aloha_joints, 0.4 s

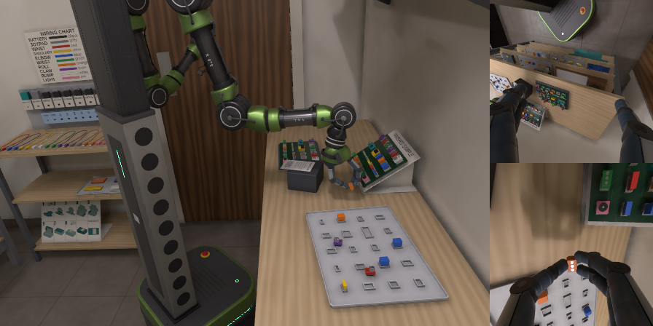R joints 54 8 85 -8 -109 -15, 346 -596 78, 26 -29 -92, 73 -57 39, 9, tips 0 -13 145, 12 13 146, -12 14 146. L joints 6 -3 130 0 -101 -132, 441 189 270, 0 -48 -88, 68 64 -35, 126, tips 0 75 145, 12 -74 147, -12 -74 147. Torso joints 754. Base. Camera -517 -1173 679, 54 71 -44, 76 -64 -10
[0.099, -0.058, 2.265, -0.004, -1.755, -2.300, 1.00, 0.000, 0.075, 0.145, 0.012, -0.074, 0.147, -0.012, -0.074, 0.147, 0.936, 0.141, 1.489, -0.140, -1.902, -0.265, 0.07, 0.000, -0.013, 0.145, 0.012, 0.013, 0.146, -0.012, 0.014, 0.146, 0.754, 0.000, 0.000, 0.000]

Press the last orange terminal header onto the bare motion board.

[0.099, -0.059, 2.265, -0.003, -1.755, -2.299, 1.00, 0.000, 0.075, 0.145, 0.012, -0.074, 0.147, -0.012, -0.074, 0.147, 0.687, -0.045, 1.789, 0.057, -1.899, 0.082, 0.00, 0.000, -0.004, 0.142, 0.012, 0.005, 0.144, -0.012, 0.007, 0.143, 0.754, 0.000, 0.000, 0.000]
